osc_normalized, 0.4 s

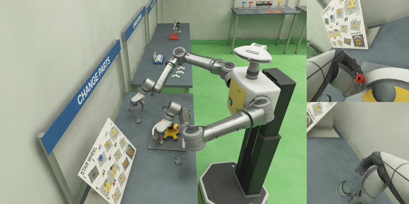R 752 -231 106, 0 0 -100, 97 25 0, 59, tips 12 13 134, 25 89 135, 7 88 136, -11 43 71. L 612 32 61, 2 -1 -100, -79 -62 -1, 18, tips 16 -33 134, 26 -69 135, 7 -66 135, -11 -46 61. Base. Camera 696 1083 1070, -4 -83 -56, -100 8 -5

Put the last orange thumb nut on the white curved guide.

[0.000, 0.000, 0.000, 0.000, 0.000, 0.000, -0.14, 0.000, 0.000, 0.000, 0.000, 0.000, 0.000, 0.000, 0.000, 0.000, 0.000, 0.000, 0.000, 0.014, 0.000, -0.011, 0.000, 0.000, 0.000, 0.94, 0.000, 0.000, 0.000, 0.000, 0.008, 0.000, -0.003, 0.006, -0.003, 0.000, 0.000, 0.000, 0.000, 0.000, 0.000]
